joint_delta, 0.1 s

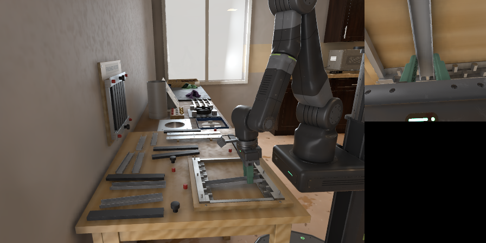R joints -30 38 118 6 28 25, 347 104 32, -9 0 -100, 0 -100 0, 29. Torso joints 459. Base. Camera 591 824 464, -2 -96 -29, -100 3 -3

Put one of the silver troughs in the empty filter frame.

R485511530470428541471 B500500500
